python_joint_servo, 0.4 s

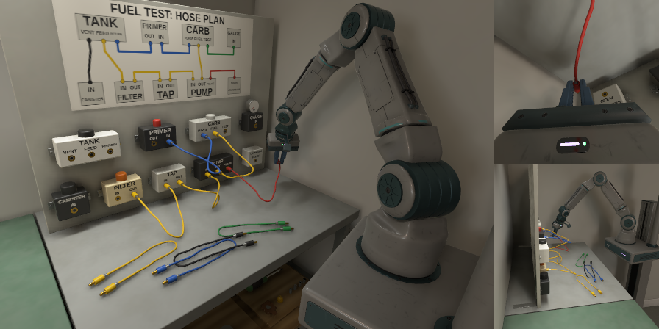R joints 38 35 13 107 -41 21 52, 555 -298 110, 28 -28 -92, 71 70 0, 12. Torso joints 599. Camera 2 610 509, 57 -73 -37, -78 -63 4
arm.servo_j([0.667, 0.605, 0.221, 1.867, -0.716, 0.369, 0.914])
arm.gripper.move(0.012)
torso.move(0.599)

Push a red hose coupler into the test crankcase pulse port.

arm.servo_j([0.940, 0.783, 0.585, 1.682, -0.701, 0.444, 0.281])
arm.gripper.move(0.000)
